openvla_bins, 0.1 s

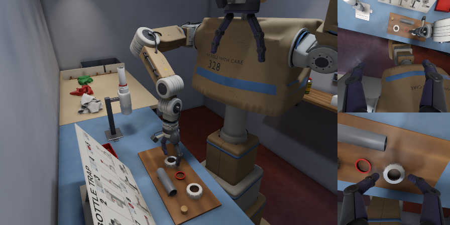R 11 183 857, 3 89 46, -57 -36 74, 66, tips 0 -42 146, 0 41 146. L 181 -162 564, 3 89 46, -64 -34 69, 126, tips 0 75 146, 0 -74 147. Base. Camera 592, -3 -89 -46

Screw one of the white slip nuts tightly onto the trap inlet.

128 130 129 128 128 128 134 128 128 128 128 128 128 128 128 128 128 128 128 255 128 128 128 128 128 128 128 128 128
